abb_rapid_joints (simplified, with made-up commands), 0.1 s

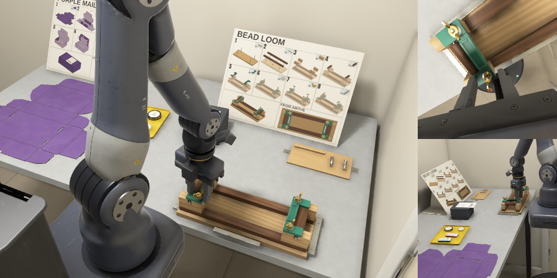R joints 23 19 132 0 29 -8, 266 -87 93, -1 0 -100, -27 -96 0, 39. Torso joints 539. Base. Camera -317 -341 789, 72 28 -64, 38 -92 2
MoveAbsJ [23.0,19.5,132.3,-0.1,28.6,-7.6], v10, fine, tool0;
g_MoveTo 39.2;
Set_torso [538.6];
Set_base [0.0,0.0,0.0];

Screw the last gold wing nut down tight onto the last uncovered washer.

MoveAbsJ [22.7,19.3,132.3,-0.6,28.8,-36.3], v20, fine, tool0;
Set_base [0.1,0.0,0.0];
